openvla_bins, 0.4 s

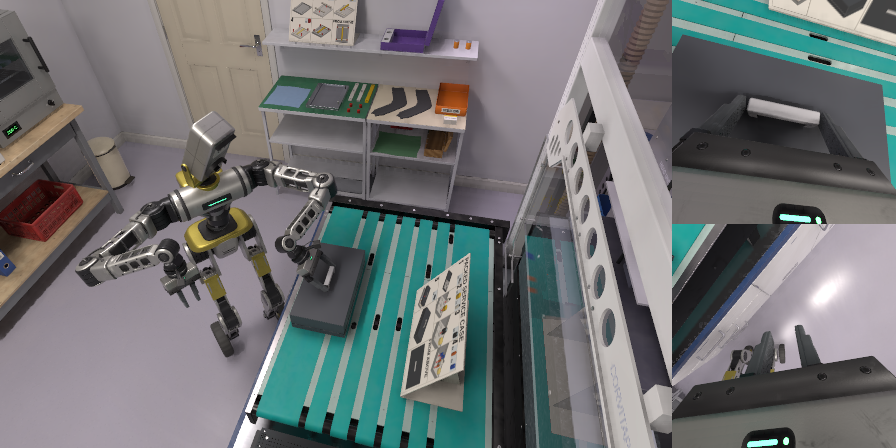R -483 255 1439, 18 83 54, -74 47 -48, 31. L -28 194 1586, 72 59 36, -25 71 -66, 101. Base. Camera 1370, -4 -70 -71

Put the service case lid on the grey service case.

128 128 128 128 128 128 72 127 123 123 128 128 128 255 128 128 128
